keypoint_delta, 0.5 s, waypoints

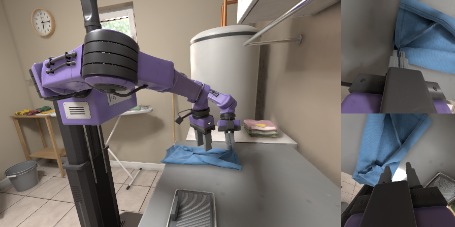R 114 281 560, 10 99 6, 44 1 -90, 38. L 254 345 651, -5 89 -45, -99 2 15, 6. Base. Camera 1222, -2 25 97, 100 6 0

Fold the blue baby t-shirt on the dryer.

R554500483468503483513499507 L500500500496500501504500499 B500500500
